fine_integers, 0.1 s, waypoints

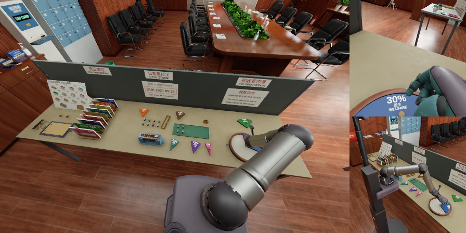R 553 -425 888, 45 -11 -88, 3 -99 13, 24, tips 15 20 124, 15 75 125, 6 44 74, -10 40 66, -21 40 59. Base. Head 8 51. Camera 18 162 1756, 62 9 -78, 14 -99 0
55313,-42489,88823,29341,938,7009,2448,1481,1986,12381,1502,7464,12488,645,4404,7367,-975,4011,6560,-2099,3957,5929,0,0,0,1387,8896

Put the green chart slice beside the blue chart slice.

55289,-42471,90428,29327,873,7003,2540,1495,1995,12383,1533,7532,12505,644,4409,7383,-978,4014,6562,-2074,3958,5945,-26,-17,-5,1371,8897
